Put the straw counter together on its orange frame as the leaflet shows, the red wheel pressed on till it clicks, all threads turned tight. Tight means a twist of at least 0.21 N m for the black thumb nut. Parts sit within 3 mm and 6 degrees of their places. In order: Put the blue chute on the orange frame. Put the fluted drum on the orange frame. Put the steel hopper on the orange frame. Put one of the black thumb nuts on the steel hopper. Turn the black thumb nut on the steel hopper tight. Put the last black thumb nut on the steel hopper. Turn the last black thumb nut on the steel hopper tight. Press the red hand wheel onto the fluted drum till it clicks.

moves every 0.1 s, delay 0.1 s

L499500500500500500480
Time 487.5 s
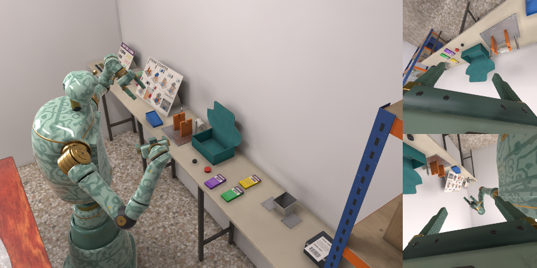C536 R444738566468534588407508463110e426777489 L417743678562577484528498596110e353755723

R500499495497499502500 L494499496498503505500
R502497489493498505500 L485499490494506512500
R504497477487497509500 L476498484490510518500
R506499465482496511500 L469497480488513523500
R507501453479497511500 L463491478485515527500
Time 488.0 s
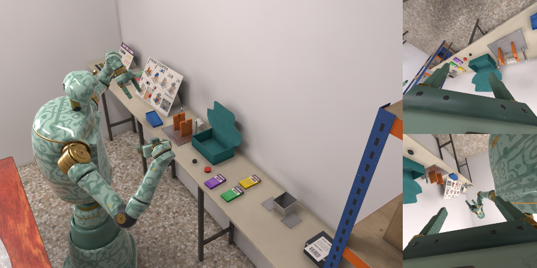C536 R445738560462542582408494460110e427771485 L410743673544584470537513592090e353751724

R507504445479499509500 L458484476482515530500
R507509441481502506500 L455475476479514530500
R507513441483504502500 L455467477478514530500
R507518443486508499500 L458460479476513529500
R507523446488511496500 L464454480474511529500
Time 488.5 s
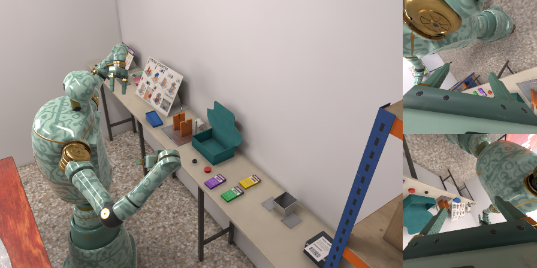C536 R450743531457562566410471469110e421750468 L389731661489577437538562569090e350738725

R507529449491515493500e456489472 L478451479471506527500
R507533452495519490500e444485471 L497449478469499525500
R507533461497521489500e435461472 L517456478469492521500
R507529472499522489500e438436482 L533465478471487516500
R508527480502523490500e446437493 L545475481473482513500
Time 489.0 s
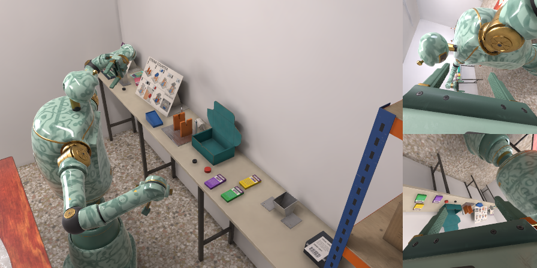C536 R454759507488572568402482502110e395738453 L386708650466526409505597525090e344725724

R508528481504526491500e455452500 L557486484476476510500e501500500
R508530482505528491500e462469502 L564498488480471508500e499500499
R508530484505529492500 L566508493485469507500e497500500
R508528486505528493500 L564517499490469506500e499500500
R508528488505528494500 L562525506496469505500
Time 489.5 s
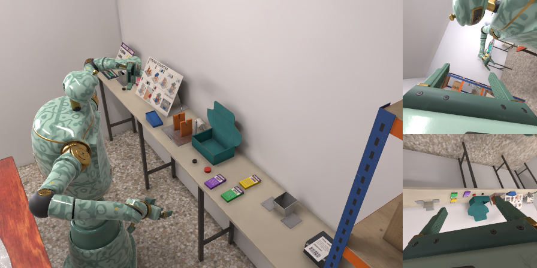C536 R458774498532566568411494546110e373716452 L415706644509489401488599488090e344723724

R509527488505528495500 L558532511500469506500
R509526488505529496500 L553536516503469506500
R508526488505529497500 L548539521504470507500
R508526488504529498500 L544542526505470508500
R509524488502528499500 L540544529505471510500
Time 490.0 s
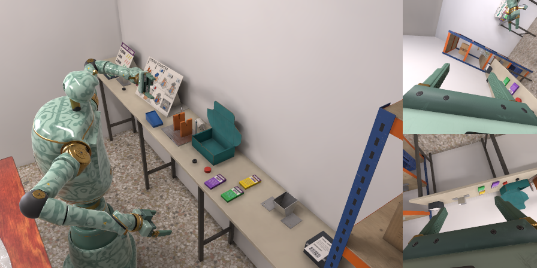C536 R463787491566558548445494584110e365717452 L442723652558494419486598483090e344724724

R509523487501529500500 L536545532506471511500
R507519489501525501500 L529539530505475510500
R504511495501514501500 L515523518503486506500
L504507506
L500500501501498500500
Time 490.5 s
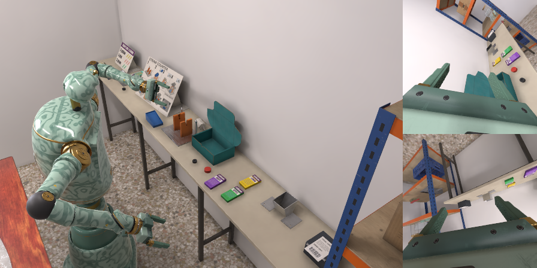C536 R466796486579558521481492598110e371718451 L456740664583509445478596484090e345728725

hold
hold
hold
hold
R503506494499511501500 L507518516502490506500
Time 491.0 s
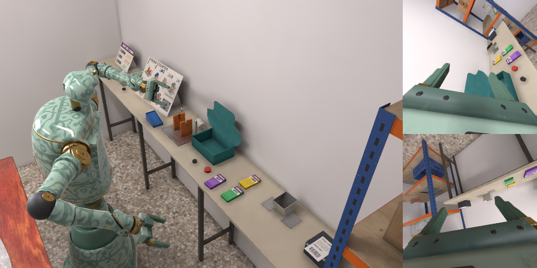C536 R466796486579558521480492598110e371718451 L456740664584509446479596484090e345728725

R506512489498523502500 L514537534504480511500
R506515488497527504500 L515546545507475513500
R505512489496525505500 L511545547510476512500
R502508491495520505500 L506544548514477512500
R500505494496515504500 L502543548516478513500
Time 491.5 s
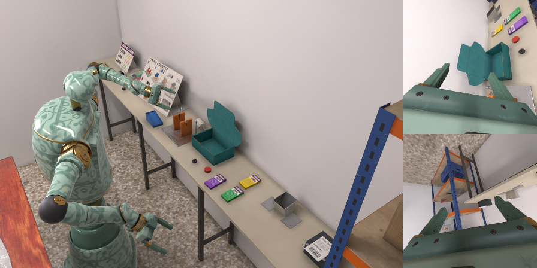C536 R469802481577563489517496598110e379723451 L462759683593530479467593486090e346730725

R500502497497508502500 L496543550515478515500
L491542551513478516500
L487541550511479517500
L483541549510480519500
L480541547508480521500
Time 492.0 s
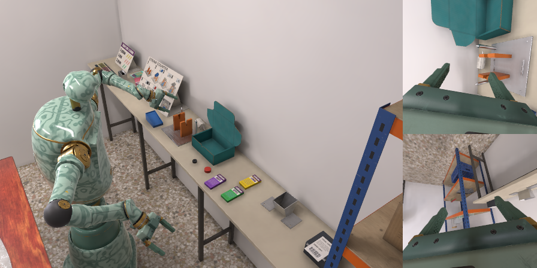C536 R469803480574564479527500596110e383727451 L458781708581554522447584491090e348738725

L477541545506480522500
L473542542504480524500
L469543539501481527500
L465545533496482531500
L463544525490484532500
